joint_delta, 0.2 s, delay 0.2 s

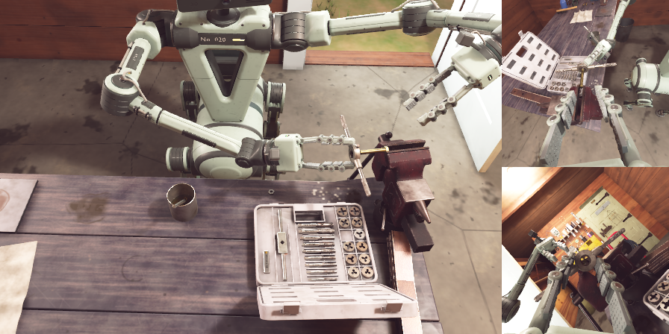R joints 98 5 -110 86 -76 -36 54, 572 311 181, 24 92 31, 57 12 -81, 41. L joints 146 70 -122 60 -36 102 -64, 519 461 272, 29 -70 -66, -93 -38 -1, 40. Torso joints 227. Camera 1199 111 903, -63 -1 -78, -3 100 0

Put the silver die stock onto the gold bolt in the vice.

R499496502495500501500490
